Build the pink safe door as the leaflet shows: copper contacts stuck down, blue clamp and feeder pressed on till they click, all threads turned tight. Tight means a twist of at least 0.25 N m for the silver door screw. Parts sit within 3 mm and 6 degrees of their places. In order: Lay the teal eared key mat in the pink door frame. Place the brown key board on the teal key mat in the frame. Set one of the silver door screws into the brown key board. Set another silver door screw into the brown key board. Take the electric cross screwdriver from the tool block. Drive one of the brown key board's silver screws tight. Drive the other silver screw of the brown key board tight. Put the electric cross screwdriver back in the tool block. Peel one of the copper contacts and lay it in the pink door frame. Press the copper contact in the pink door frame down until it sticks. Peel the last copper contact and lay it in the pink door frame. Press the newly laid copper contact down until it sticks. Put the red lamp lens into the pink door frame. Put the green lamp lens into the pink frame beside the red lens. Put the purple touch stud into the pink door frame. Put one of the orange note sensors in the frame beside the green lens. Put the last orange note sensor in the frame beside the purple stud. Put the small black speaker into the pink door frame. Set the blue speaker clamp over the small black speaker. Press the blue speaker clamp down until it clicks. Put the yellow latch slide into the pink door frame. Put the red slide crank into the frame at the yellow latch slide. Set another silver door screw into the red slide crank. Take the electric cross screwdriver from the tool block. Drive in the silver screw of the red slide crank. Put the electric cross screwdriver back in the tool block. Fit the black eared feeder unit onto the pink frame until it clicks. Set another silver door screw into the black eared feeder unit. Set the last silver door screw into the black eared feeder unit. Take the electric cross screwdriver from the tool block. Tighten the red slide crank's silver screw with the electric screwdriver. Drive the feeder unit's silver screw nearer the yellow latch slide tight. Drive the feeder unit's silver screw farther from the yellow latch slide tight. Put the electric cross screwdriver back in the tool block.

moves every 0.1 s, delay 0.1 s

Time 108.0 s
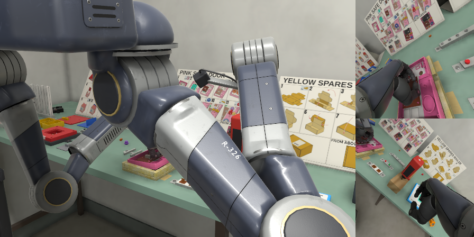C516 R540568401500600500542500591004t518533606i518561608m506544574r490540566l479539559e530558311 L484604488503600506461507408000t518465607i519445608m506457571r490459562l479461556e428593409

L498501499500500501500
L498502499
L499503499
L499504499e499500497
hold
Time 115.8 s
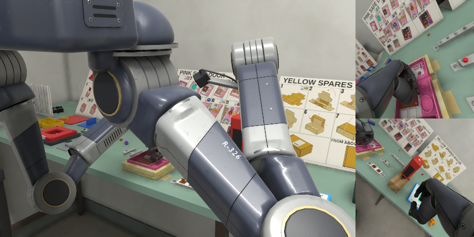C516 R540568401500600500542500591004t518533606i518561608m506544574r490540566l479539559e530558311 L485606487502600506461507408000t518462606i519448608m506457570r490459562l479461556e427593408

Lt500500499i500501499
Lt500502500i500497500m500500502r500500502l500500501
Lt500505501i499492500l500500502
Lt500505501i499491500m500500502r500500502l501501502
L499499500i499493500m500500502r500500502l500500502
Li499497500
Ll500500501
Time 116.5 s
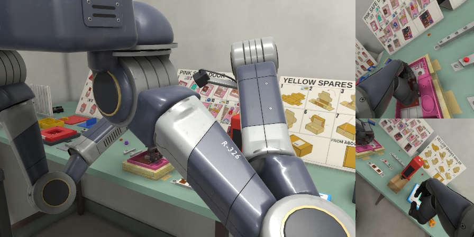C516 R540568401500600500542500591004t518533606i518561608m506544574r490540566l479539559e530558311 L485606487502600506461507408005t518468607i518438608m506457574r490459566l479461560e427593408

Lr500500501
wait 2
L499497500
L499494500
L499487500
L499480500500501499500
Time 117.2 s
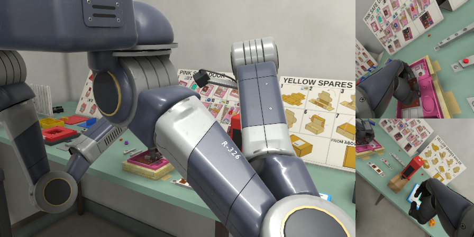C516 R540568401500600500542500591004t518533606i518561608m506544574r490540566l479539559e530558311 L485602487503600506460507408005t518468607i518438608m506457574r490459566l479461560e429592408

L504473500500504499500
L512470500500507500500e529484501
L526478501500512500500
L538490501500516500500
L543497502500517500500
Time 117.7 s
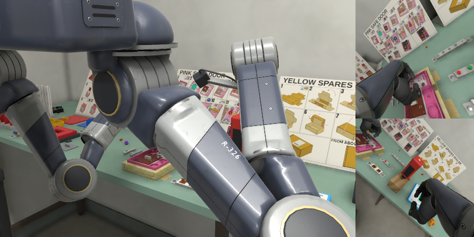C516 R540568401500600500542500591004t518533606i518561608m506544574r490540566l479539559e530558311 L496592488504600505445506417005t518468607i518438608m506457574r490459566l479461560e442585410

L545499502500517500500
L545500501500518499500
L545500500500518499500
L545499501500517499500e520481514
L545500501500517499500e520479515
